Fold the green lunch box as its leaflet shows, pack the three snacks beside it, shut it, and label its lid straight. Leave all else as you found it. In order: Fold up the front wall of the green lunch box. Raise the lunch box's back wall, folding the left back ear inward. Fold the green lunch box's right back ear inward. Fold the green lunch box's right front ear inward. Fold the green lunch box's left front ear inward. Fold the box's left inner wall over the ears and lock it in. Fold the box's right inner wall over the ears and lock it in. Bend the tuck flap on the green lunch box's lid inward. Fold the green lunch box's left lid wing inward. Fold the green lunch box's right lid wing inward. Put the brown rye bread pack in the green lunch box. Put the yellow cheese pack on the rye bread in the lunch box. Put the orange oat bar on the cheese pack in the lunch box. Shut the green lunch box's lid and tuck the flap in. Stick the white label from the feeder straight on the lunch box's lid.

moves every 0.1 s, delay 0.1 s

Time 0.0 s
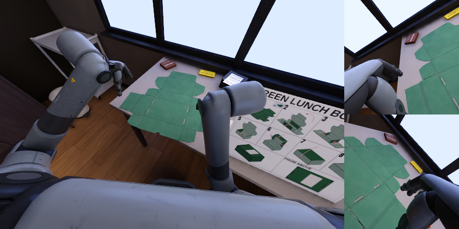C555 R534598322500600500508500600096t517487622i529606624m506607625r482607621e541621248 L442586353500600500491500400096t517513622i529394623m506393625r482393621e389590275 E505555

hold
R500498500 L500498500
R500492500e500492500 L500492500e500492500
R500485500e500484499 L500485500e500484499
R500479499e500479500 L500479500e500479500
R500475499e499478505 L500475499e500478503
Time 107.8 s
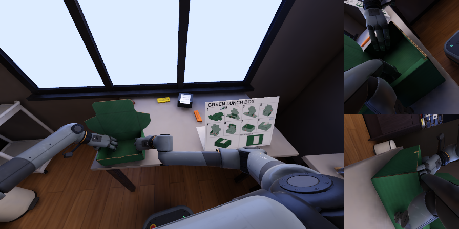C545 R453656339479579558403489480005t516535622i524556622m506558623r486558621e570607296 L403657331495599509402497481046t517485624i526422624m506421625r485422621e374581244 E486546

R502513501
R501516502499500500500t504510497
R501518502t503511496i500498499m500499500
R502519502i500498500 Li502481500
R502521502
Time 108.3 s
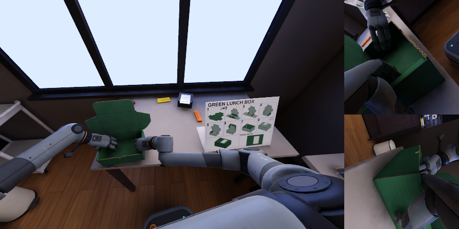C545 R453657338479579558403488480006t515535622i524556622m506558623r486558621e570608295 L403657332495599509402497481046t517485624i526422624m506421625r485422621e375581244 E486546

R502521503t504512497
R502521503
R502521503r500499500
hold
hold
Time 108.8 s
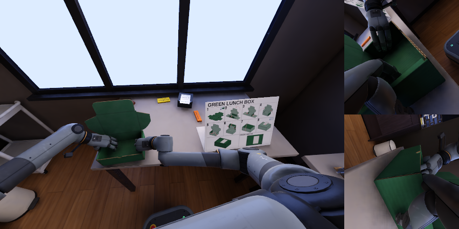C545 R453658338480580556403488481006t513535622i524556623m506558623r486558621e569608296 L403657332495599509402496481046t517485624i526422624m506421625r485422621e374581244 E486546

R502517504t506520493i500494497m500498499r500497499 L499508499t500503500i502478500m500497500r500497500
R502514504t507524490i499491496m500496498 L497495499i502477499
R503511503t507525490i499490496m500495498 L498476499m500498500
R503508503r500497499 L497456500501499501500i500505500
R502505502 L495452498500498498500i498516501
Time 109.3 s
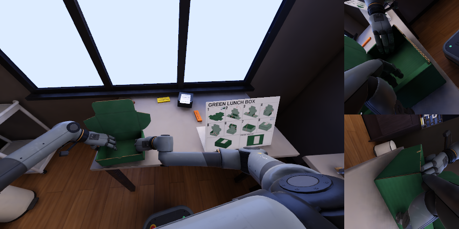C546 R454657337480581555403489480004t513537622i524556623m506558623r486558621e571607294 L403649329493599508402494481061t517487624i528400624m506419624r484419621e373577240 E486546

R501503503503499501500 L494456498499496494500i498517501
R501503507502495501500 L492466501498492487500i499511500e495486492
R503503513502492501500 L490475502498488481500
R504503516502491501500 L490481504497486479500
R505503515502491500500 L490486503497486478500
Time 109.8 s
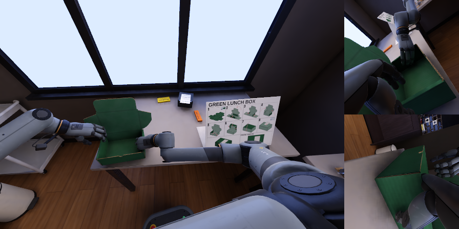C546 R454657340475580554404488473004t515537622i524557623m506558623r486558621e572603298 L400628329513599506407515466052t517488624i527419625m506419624r484419621e370569235 E486546

R504504515502491500500 L490487503497486477500
R504503515501492501500t504523491i499487495 L490488502497485478500
R504503511501495501500 L490489502497485478500
L491489502497486478500
L492488502497486478500
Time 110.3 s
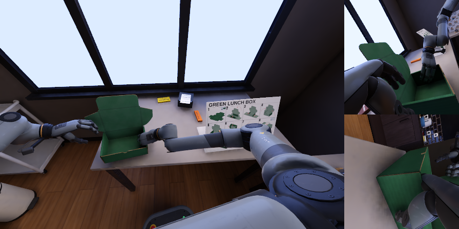C546 R456657345468580551409488461004t515538622i525558624m506558623r487557620e573591309 L396620330551585510433546442052t517488624i527419625m506419624r484419621e370573231 E486546

L491488501497485478500e506520487
L491489501497485478500e510528484
L492490501497486478500e513530483
L493489501497486478500e514529484
Rt503522490i499486494 L493489502497485478500e516528483
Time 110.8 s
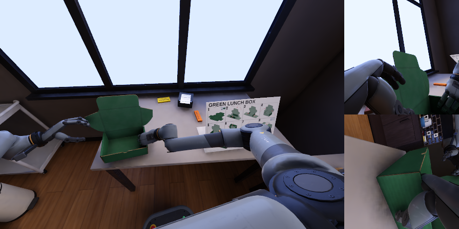C546 R456657346468580551409488461004t515538622i525559624m506558623r487557620e573590309 L392612331577559523475562425052t517488624i527419625m506419624r484419621e374584224 E486546

L493489502497485478500e518528483
L494490501498487479500e518526484
L497494500499492487500e512516490
hold
hold
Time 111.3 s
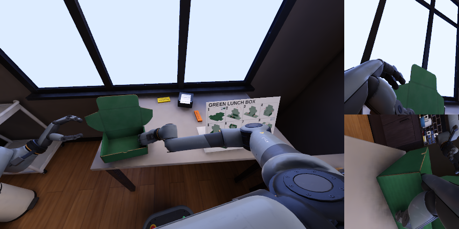C546 R456657346468580551408488461004t515538622i525559624m506558623r487557620e573591309 L389605332586533539512561421052t517488624i527419625m506419624r484419621e383597215 E486546

L500501501500500500500
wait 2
L501500500
L503499500
hold
Rt502522490i499485494r500499500 L501500500
